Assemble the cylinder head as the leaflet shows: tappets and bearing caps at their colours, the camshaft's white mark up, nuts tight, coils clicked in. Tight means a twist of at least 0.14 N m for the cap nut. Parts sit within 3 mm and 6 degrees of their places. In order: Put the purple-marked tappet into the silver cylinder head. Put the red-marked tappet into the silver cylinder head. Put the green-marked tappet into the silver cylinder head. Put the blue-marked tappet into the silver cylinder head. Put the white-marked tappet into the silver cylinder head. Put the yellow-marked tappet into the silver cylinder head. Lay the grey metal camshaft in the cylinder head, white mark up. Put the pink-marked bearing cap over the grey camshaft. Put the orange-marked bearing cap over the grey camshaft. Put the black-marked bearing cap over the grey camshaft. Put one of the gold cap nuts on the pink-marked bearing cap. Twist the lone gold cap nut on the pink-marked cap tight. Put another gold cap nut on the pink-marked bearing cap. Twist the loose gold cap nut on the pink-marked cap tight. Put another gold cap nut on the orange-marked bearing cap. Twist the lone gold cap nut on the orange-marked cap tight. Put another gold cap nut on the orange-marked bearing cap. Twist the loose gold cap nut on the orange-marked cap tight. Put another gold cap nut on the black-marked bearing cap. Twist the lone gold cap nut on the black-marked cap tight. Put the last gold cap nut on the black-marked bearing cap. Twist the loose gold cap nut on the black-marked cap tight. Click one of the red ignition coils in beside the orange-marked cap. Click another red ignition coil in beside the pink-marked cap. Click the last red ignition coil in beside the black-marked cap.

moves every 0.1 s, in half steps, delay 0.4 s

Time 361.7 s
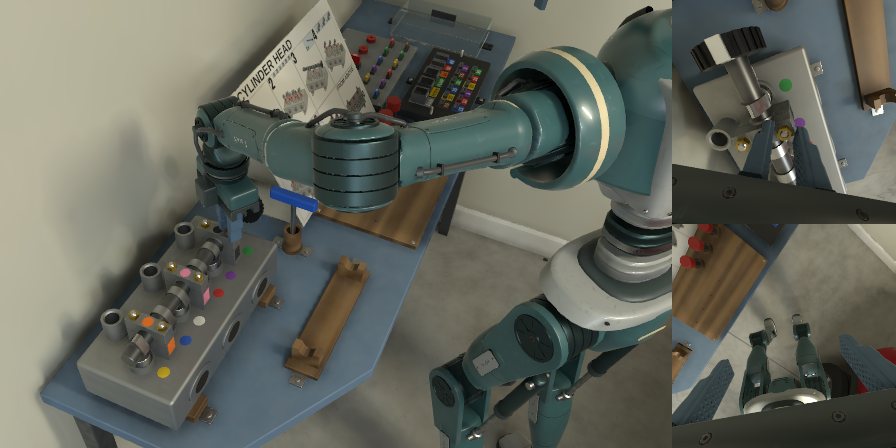C546 R609635520499600500588501547110e681592542 L472698430501600498564498423021e512610376

L500500500500458500500
hold
hold
L500498500500500500479
hold
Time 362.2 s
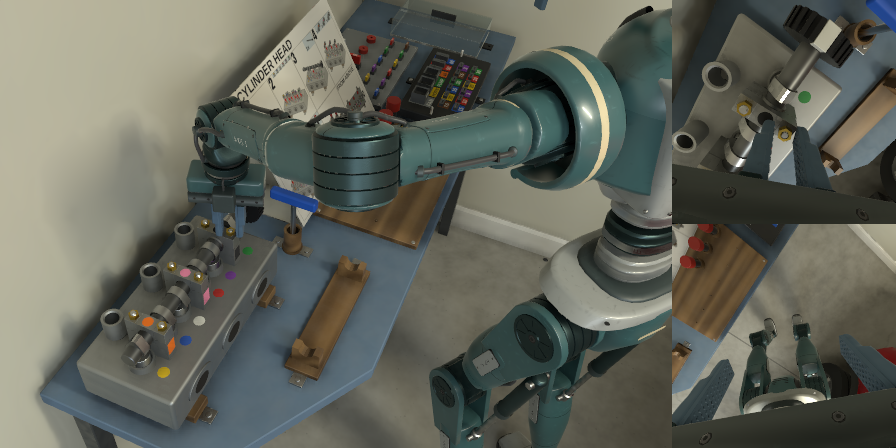C546 R609635520499600500588501547110e681592542 L472698430501600499600499501021e512610376

L500500500
hold
hold
hold
L498500499500524500500
L498500499500568500500
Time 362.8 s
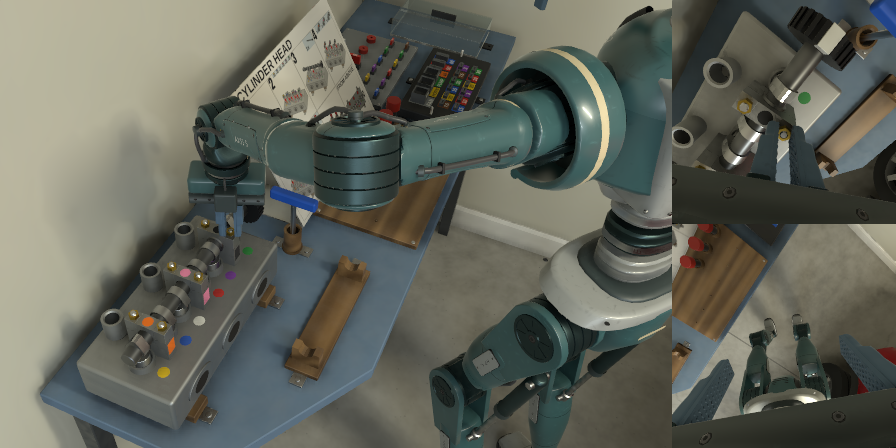C546 R609635520499600500588501547110e681592543 L472697430501600499600499502012e512610376

L498500499500598500500
L498500499500610500500
L498500499500612500500
L498500499499610502500
L498500499499610502500
L498500499500610500500
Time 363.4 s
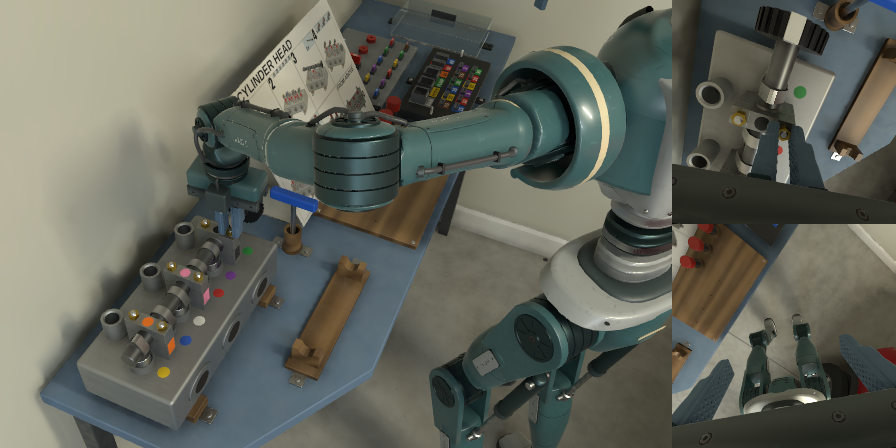C546 R609635520499600499588501547110e681592543 L472697430502600499593498462012e512610376

L498500499500610500500
L498500499500610500500
L498500499500610500500e502510494
L497500501500608500500
L497500501500610500500
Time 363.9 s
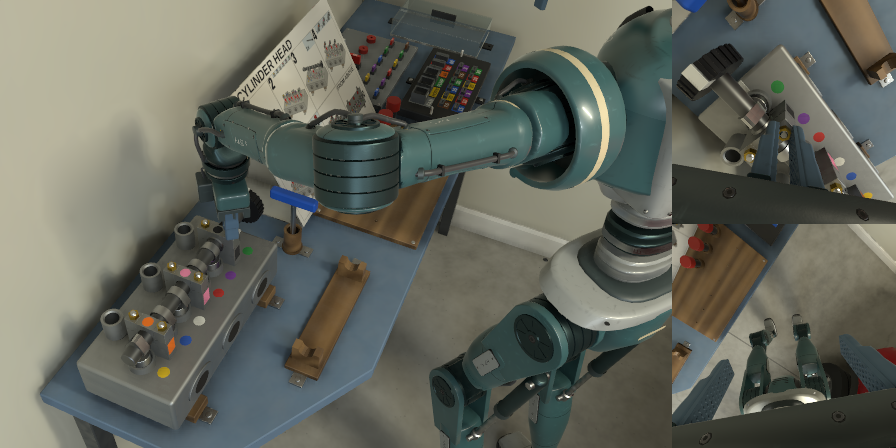C546 R609635520499600499588501547110e681592542 L472697430502600499517499401012e512611376

L497500501502610501500
L497500501502610501500
L497500501502610501500
L497500501502610501500
L499500502502610501500
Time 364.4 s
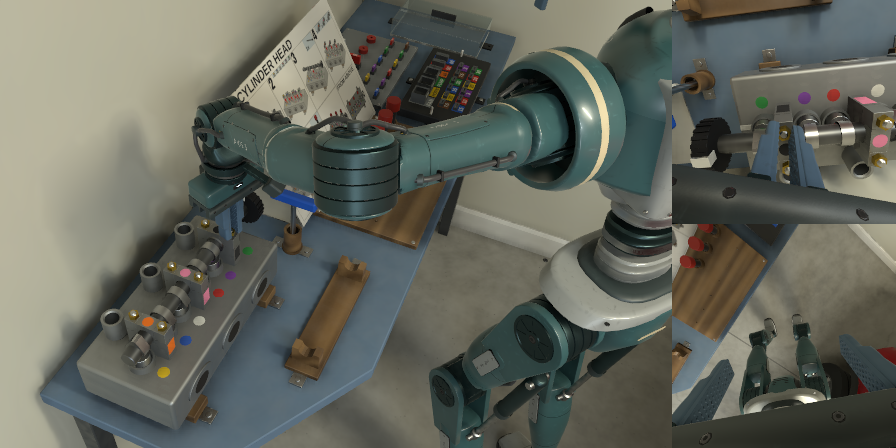C546 R609635520499600500588501547110e681592542 L472697430502600499426500433012e512612375

L499500502501610503500
L499500502501610503500
L499500502500610500500
L500500500500610500500
L500500500500610500500
